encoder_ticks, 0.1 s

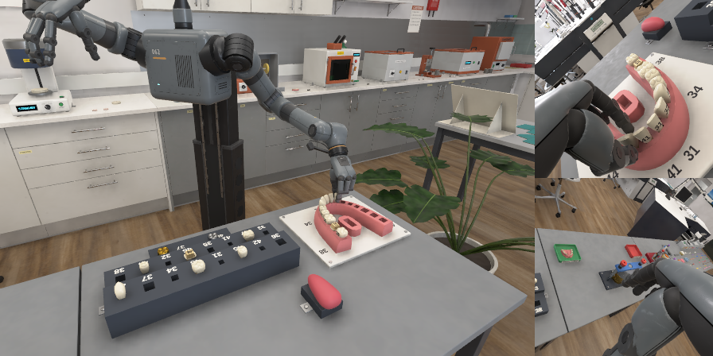R joints 106 40 -63 85 -105 94 -114, 535 67 512, 0 0 -100, 100 0 0, 96, tips 17 -13 122, 29 106 123, 6 107 125, -18 107 121. L joints -53 6 46 117 56 -45 -17, 101 615 65, 10 4 -99, -77 -62 -10, 6, tips 16 -30 124, 25 -62 125, 6 -45 64, -13 -42 57. Torso joints 802. Base. Camera 1012 770 571, -82 -37 -44, -42 91 1
3257,2506,1332,3012,859,3115,747,96,17,-13,122,29,106,123,6,107,125,-18,107,121,1446,2119,2572,3384,2683,1538,1855,6,16,-30,124,25,-62,125,6,-45,64,-13,-42,57,802,0,0,2048

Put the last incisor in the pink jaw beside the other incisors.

3257,2507,1332,3012,859,3115,747,96,17,-13,122,29,106,124,6,107,125,-18,107,121,1446,2118,2572,3385,2683,1538,1856,14,16,-25,124,25,-67,125,6,-44,67,-13,-41,60,802,0,0,2048
